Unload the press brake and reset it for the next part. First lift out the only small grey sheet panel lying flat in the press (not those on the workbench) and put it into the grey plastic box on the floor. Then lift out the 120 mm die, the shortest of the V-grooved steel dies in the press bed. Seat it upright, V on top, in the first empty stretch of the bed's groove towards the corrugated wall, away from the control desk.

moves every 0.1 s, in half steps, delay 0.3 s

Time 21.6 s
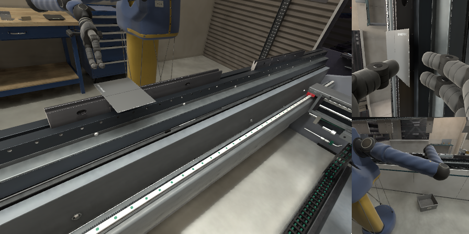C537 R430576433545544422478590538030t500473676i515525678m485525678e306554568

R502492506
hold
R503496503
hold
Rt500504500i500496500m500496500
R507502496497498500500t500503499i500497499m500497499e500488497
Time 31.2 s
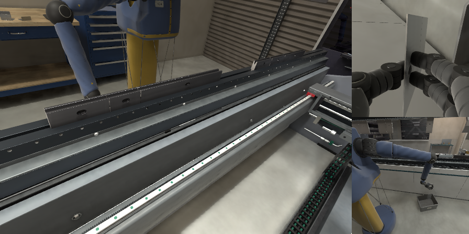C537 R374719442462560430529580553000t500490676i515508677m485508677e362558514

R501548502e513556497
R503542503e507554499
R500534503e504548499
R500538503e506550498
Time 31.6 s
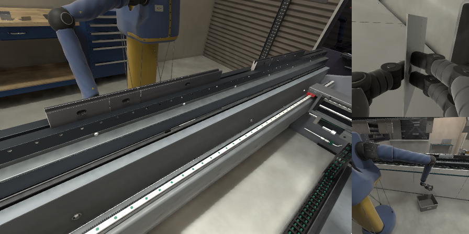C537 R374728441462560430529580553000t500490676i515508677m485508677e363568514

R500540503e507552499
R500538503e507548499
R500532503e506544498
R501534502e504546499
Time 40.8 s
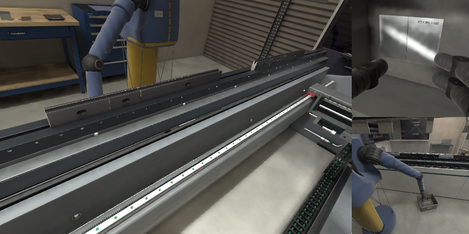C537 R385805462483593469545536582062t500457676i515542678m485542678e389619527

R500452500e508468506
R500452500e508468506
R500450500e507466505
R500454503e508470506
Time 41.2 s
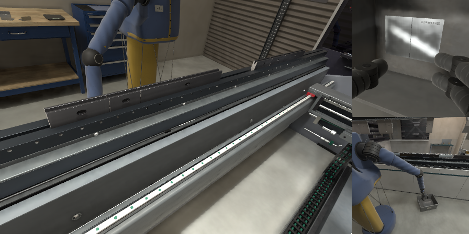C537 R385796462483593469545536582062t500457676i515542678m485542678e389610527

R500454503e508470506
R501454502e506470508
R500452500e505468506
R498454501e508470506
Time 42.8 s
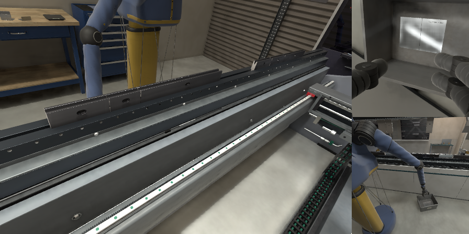C537 R385767462483593469545536582062t500457676i515542678m485542678e390583529

R503456503491502505500t500506500i500496500m500496500
R511432501485504504500t500502500i500498500m500498500
R518416503484508503500t500499500i500499500m500499500
R527400501484512500500t500497500i500501500
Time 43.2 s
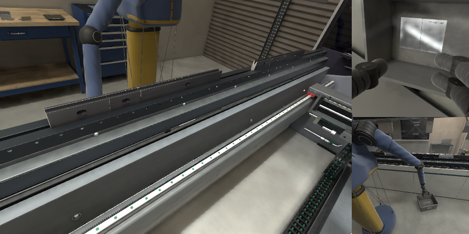C537 R385764462481592466545538581062t500458676i515542678m485542678e387579526

R531392500485514497500t500498500e454424473
R536388499486516496500
R537390497486518496500
R536390496486518493500
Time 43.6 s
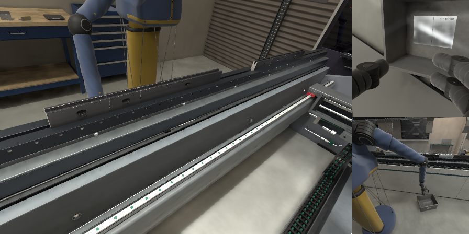C537 R390746461478588458549548573059t500458676i515540678m485540678e376562520

R537392495488518492500e459442495
R538390492487520490500e465446496
R539390491487520490500e467452499
R535392489488520489500e467454501
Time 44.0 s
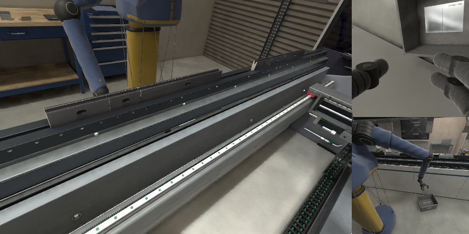C537 R397723461476584452560552561060t500458676i515540678m485540678e365547518

R538392486487522488500
R538392486488524486500
R537392485488524486500
R538390483488524486500
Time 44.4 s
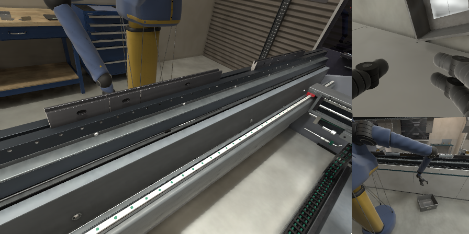C537 R405700458476582448572551547060t500458676i515540678m485540678e357536519

R538392483489524483500e487468500
R537392479490526482500e489468499
R539392478490526482500e493472498
R537392479490526482500e500476497
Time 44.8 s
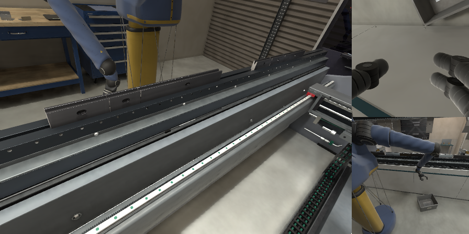C537 R413677455476580445584546529060t500458676i515540678m485540678e351528520

R537392479490528482500
R537392476490530482500
R537392476492530481500
R536392478492530481500
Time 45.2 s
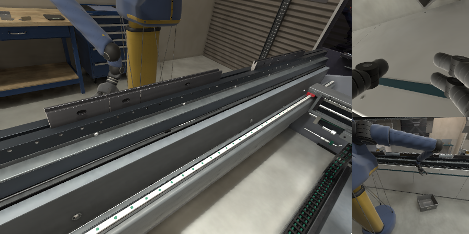C537 R421655450477579443593534510060t500458676i515540678m485540678e349522520

R536390478490532482500
R536392478490532482500e527480480
R536396478491530484500
R526420484494524490500
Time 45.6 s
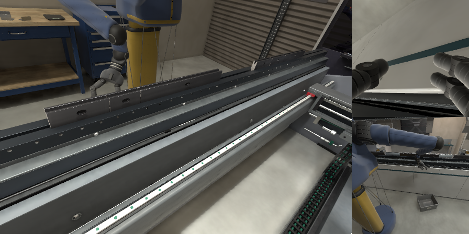C537 R428632445477579443597520488060t500458676i515540678m485540678e351518518

R516450491496516493500
R510464494496512495500e517486489
R510466497497510497500e520474486
R512464495497510497500e521466485
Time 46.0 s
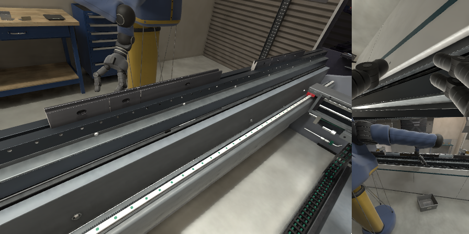C537 R434614441475579443595508469060t500458676i515541678m485540678e355515515

R513466497496510495500e517458486
R513464497496510495500e520454486
R512460495496512495500e521454485
R512460495498512494500e522448486
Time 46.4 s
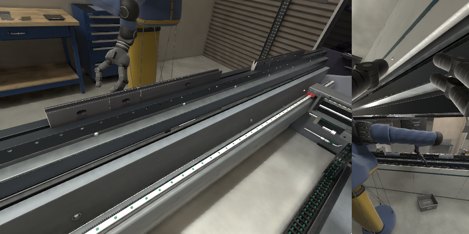C537 R436607439474578443593504463060t500458676i515541678m485540678e359507512

R512460495498512494500e524448488
R512458495496512495500e525452489
R510460497496512495500e522456492
R513456494496512495500e525450492
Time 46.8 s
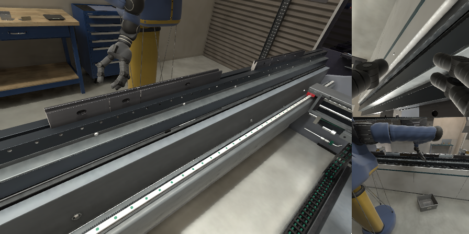C537 R438600438473578443589498455060t500458676i515541678m485540678e363496510

R515448493496514495500e536434490
R518440493495518494500e542428491
R518436493495518494500e542430494
R519430492492520494500e549422496
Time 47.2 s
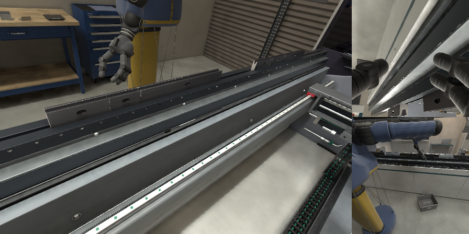C537 R441592436471577443585493448060t500458676i515541678m485540678e369484508

R524420488491524492500e563410497
R533418480491526492500e576412496
R549432459492526494500e592442488
R565458437493522495500e605476479
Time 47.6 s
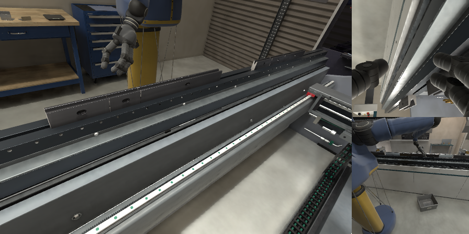C537 R445578433468576444576486437060t500458676i515541678m485540678e379466507

R572494424495516497500e611504474
R569516421496508498500e604520475
R563528429497502500500e591530478
R553526442497500500500e577532482
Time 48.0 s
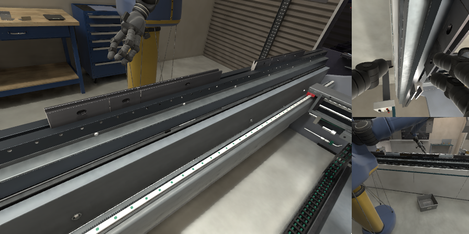C537 R456567423462575446563479426060t500458676i515541678m485540678e400458504

R537520461e555530488
R522512476e535524492
R509506492
hold
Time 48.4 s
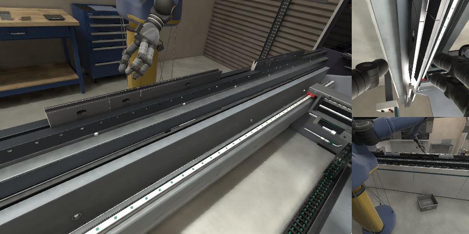C537 R468573408460575447561478424060t500458676i515541678m485540678e417462500

hold
R500496503
hold
hold
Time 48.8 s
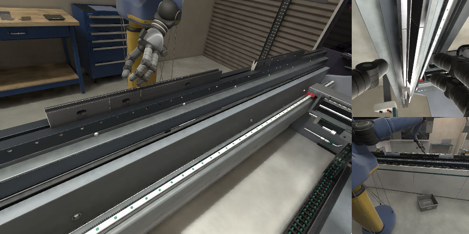C537 R470574405461574446561478424060t500458676i515541678m485540678e419463500

R500496506
R498496507
hold
hold
hold
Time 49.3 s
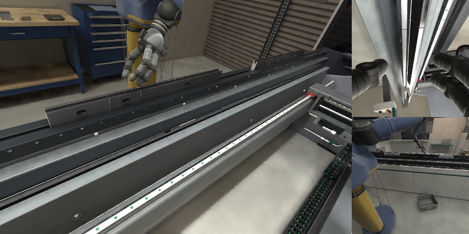C537 R470574405461574446561477424060t500458676i515541678m485540678e418463500

R496506495t500505500i500495500m500495500
R491516486
R485526479t500501500i500499500m500499500
R482530473t500508499i500494499m500494499
R481536471500498500500t500501500i500499500m500499500
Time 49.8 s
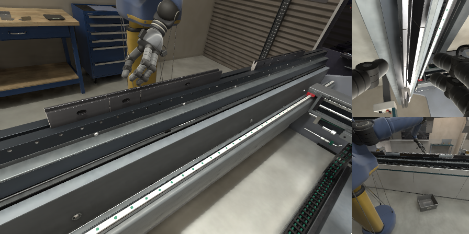C537 R469576404461574446561478424056t500460676i515539678m485538678e419465500

R483534477t500508499i500494499m500494499
R486532486t500498501i500501501m500501501e492548491
R487530490e488550492
R488528495e493536495
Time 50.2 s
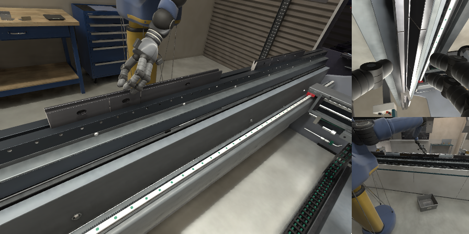C537 R466584398461575446562478424047t500465676i515535678m485534678e419470498

R495520497t500498500i500501500
R498510501
hold
hold
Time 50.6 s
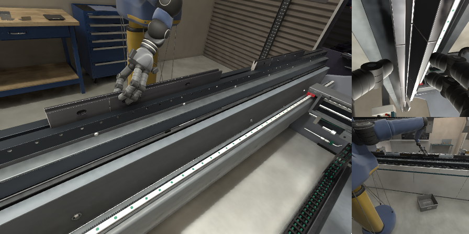C537 R463591395461575446562478425049t500464677i515535678m485535678e417477497

R500494503
R501496504t500501500i500499500m500499500
R506494510t500505499i500496499m500496499
R514494517t500501500i500499500m500499500
